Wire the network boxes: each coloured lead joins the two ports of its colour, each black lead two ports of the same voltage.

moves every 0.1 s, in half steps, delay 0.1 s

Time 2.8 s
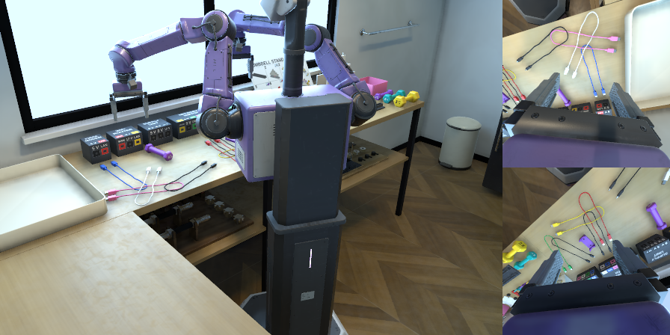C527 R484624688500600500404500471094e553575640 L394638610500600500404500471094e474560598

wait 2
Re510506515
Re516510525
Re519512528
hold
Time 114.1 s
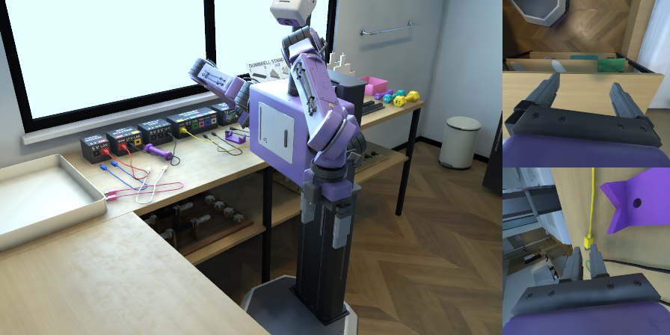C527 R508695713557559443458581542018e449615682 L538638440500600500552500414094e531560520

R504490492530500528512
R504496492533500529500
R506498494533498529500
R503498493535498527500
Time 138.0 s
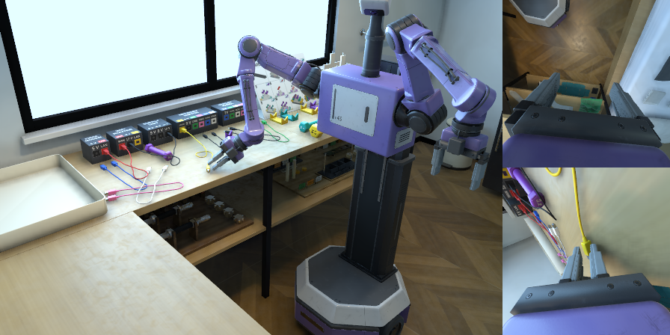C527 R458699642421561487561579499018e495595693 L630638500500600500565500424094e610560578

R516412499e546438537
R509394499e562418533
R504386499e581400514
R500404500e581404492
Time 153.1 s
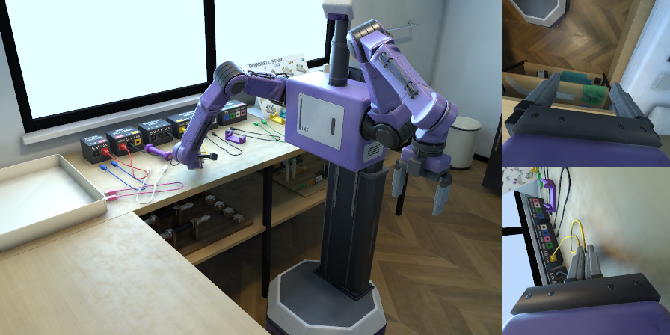C527 R446700656513552584514583446006e482600600 L597638471500600500565500424094e576560549

hold
hold
hold
hold
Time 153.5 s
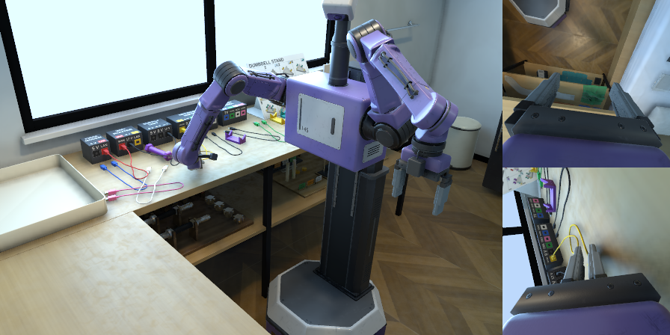C527 R446700656513552584514583446013e482600600 L597638471500600500565500424094e576560549

R499500496
R500500486
R499494477
R499482472
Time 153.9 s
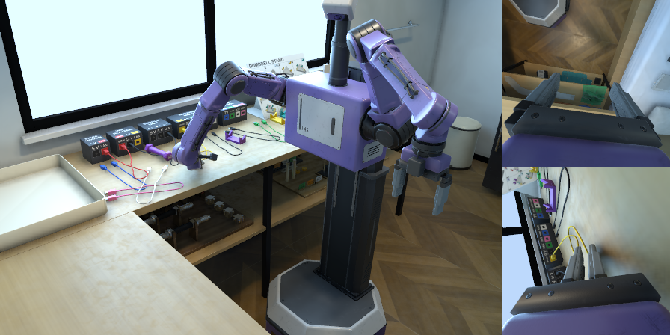C527 R446700655513552584514583446013e482600600 L597638471500600500565500424094e576560549

R498468475497500502500
R498460482488500503500
R497462495478502503500
R495476503467504505500
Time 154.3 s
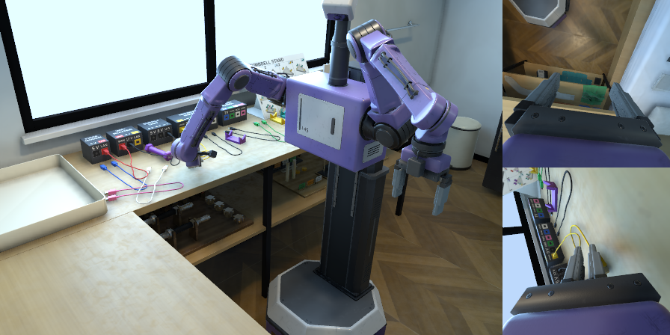C527 R446695651513556582514581443013e485595600 L597638471500600500565500424094e576560549

R492490510461504506517
R492498510459504507500
R492500510458504509500
R493500507458504509500
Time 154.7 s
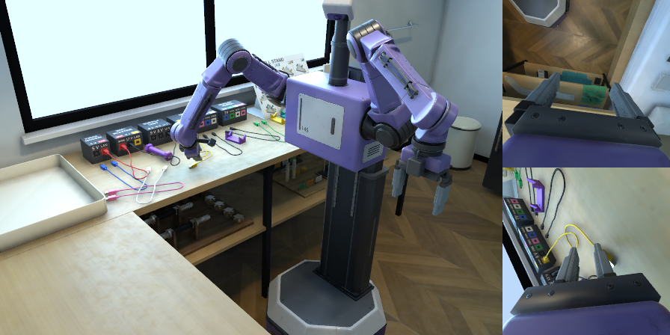C527 R445692652512573567510566426030e484584609 L597638471500600500565500424094e576560549

R491498508459504510500e493444591
R491498508459504510500e495448594
R491498508458504513500e500454598
R491498508458504513500
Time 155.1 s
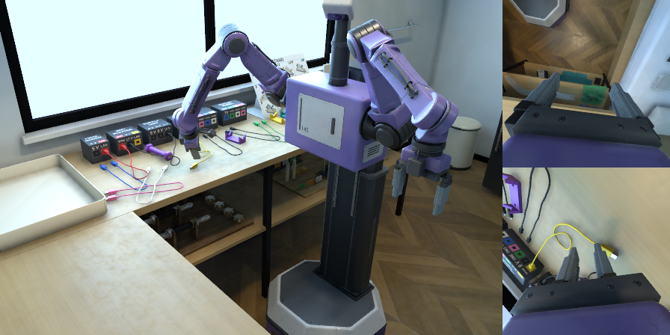C527 R443692653509588546505546411030e483574624 L597638471500600500565500424094e576560549

R490496507459504515500
R490494507461504514500
R490494507461504514500
R490494507461504514500
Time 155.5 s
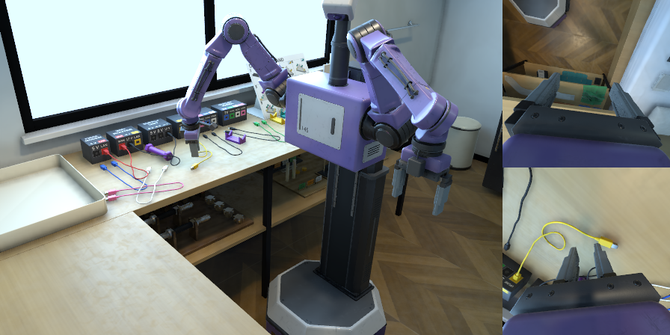C527 R441692655503597522500522403030e484567642 L597638471500600500565500424094e576560549

R492494505466504513500
R493496504474504512500
R497498502484502508500
R497498499
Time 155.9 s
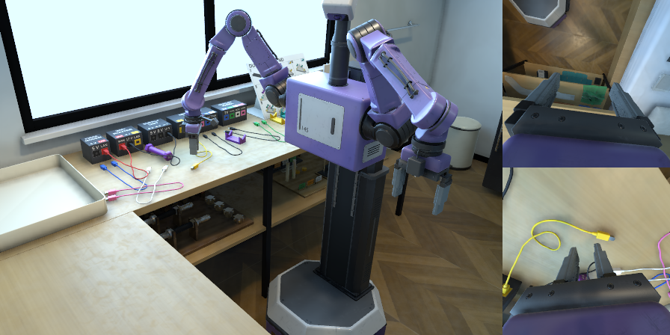C527 R440691656496600503496502400030e486565660 L597638471500600500565500424094e576560549

hold
hold
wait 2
R502502499500490500490
R503502498502478499500
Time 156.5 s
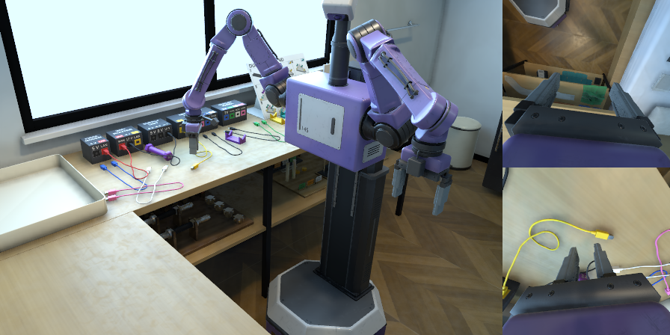C527 R440690655495600501496500400030e487565663 L597638471500600500565500424094e576560549

R506504494506458498500
R509504492508440497500
R511506491509426499500
R510506489510422501500
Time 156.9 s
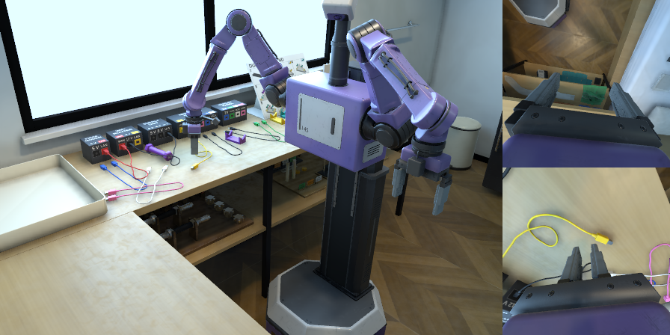C527 R440691655495600502518503402020e487565663 L597638471500600500565500424094e576560549

R510506489511420502500
R510506489511422502500e501502504
R510506489511422502500
R507506488509426503500
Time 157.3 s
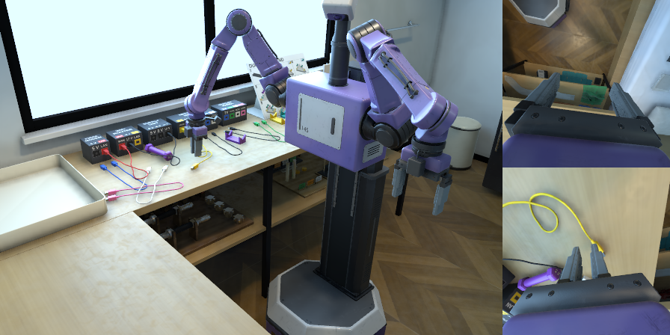C527 R442692653493600506561509422020e487565664 L597638471500600500565500424094e576560549

R506506491507440503500
R504504492504458502500
R502502496501478502500
hold
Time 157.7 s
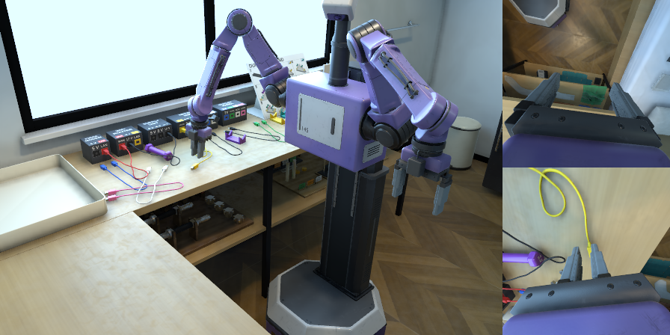C527 R443693651488599507586513451020e487565665 L597638471500600500565500424094e576560549

hold
R500500500500500500500
hold
R501500502500500500494
R506510506501500502500
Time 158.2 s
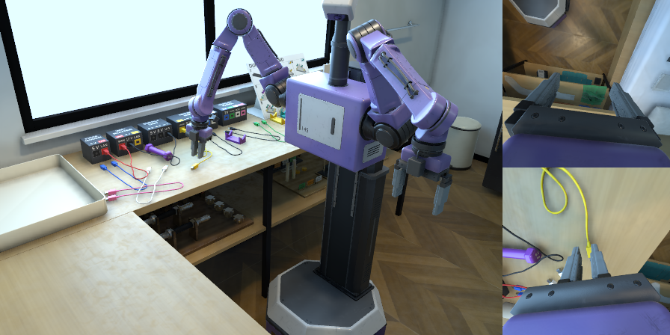C527 R444693651488599506588514455020e487565665 L597638471500600500565500424094e576560549

R511522510
R512536511502500503500
R508542512
R503542508
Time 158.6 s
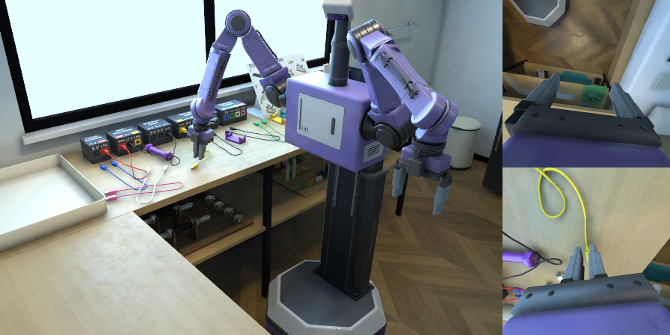C527 R445697652487599507588515455014e485566661 L597638471500600500565500424094e576560549

R499534506
R497522502
hold
R500502500
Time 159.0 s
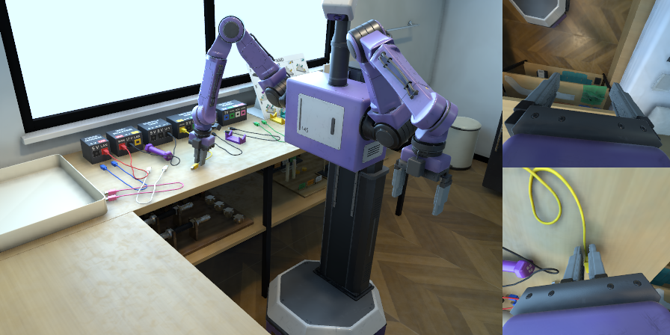C527 R445703653486599507588516455014e480569655 L597638471500600500565500424094e576560549

hold
R502498499500498500486
hold
R500500500
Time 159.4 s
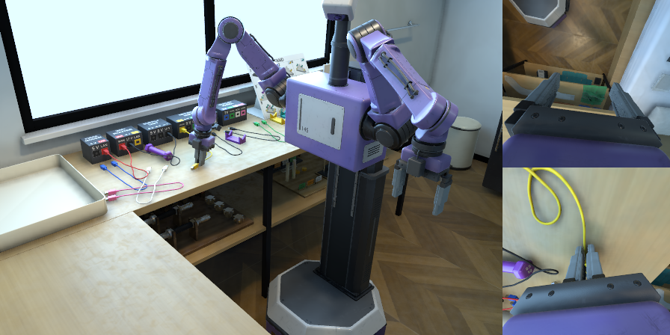C527 R445703653486599507588516455006e480570655 L597638471500600500565500424094e576560549

hold
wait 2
R500490500499500498500
R502482499498500494500
R506482498496496486500
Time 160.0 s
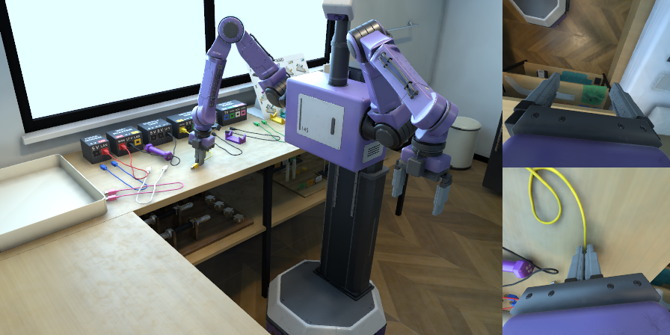C527 R445702653486599507588515456006e480569655 L597638471500600500565500424094e576560549

R509490496493494478500
R514496496492492474500e499524587
R513500494491492472500e495526561
R514498493491492472500e491524537
